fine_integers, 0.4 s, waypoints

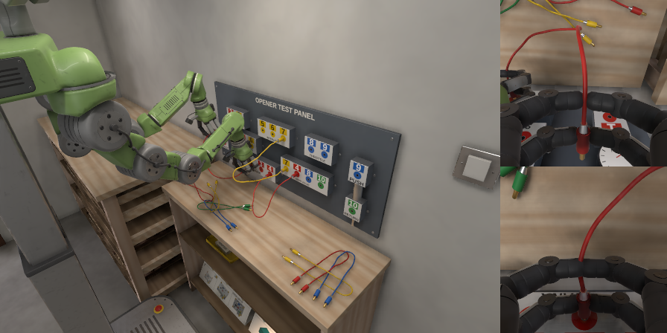R 640 -20 108, 21 1 -98, -3 100 0, 0, tips 19 -5 127, 18 4 128, -18 10 128, -18 -11 128. L 582 128 253, 22 0 -97, -2 100 0, 0, tips 18 8 130, 18 -7 130, -18 -11 129, -18 12 129. Base. Camera -58 -906 805, 54 67 -51, 75 -65 -6
63958,-1971,10841,-449,29311,32,0,1946,-462,12698,1842,360,12777,-1842,1049,12834,-1842,-1094,12795,58165,12832,25301,-237,29153,19,0,1810,810,13006,1842,-693,13016,-1842,-1139,12919,-1842,1164,12942,0,0,0

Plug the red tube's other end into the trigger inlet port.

65197,-2048,11346,-473,29294,24,93,1821,1474,11180,1842,-2548,9932,-1842,-2046,10227,-1842,2031,10176,58235,12840,25263,-330,29207,52,0,1812,-216,12397,1842,897,11992,-1842,249,12115,-1842,-245,12119,-15,20,1
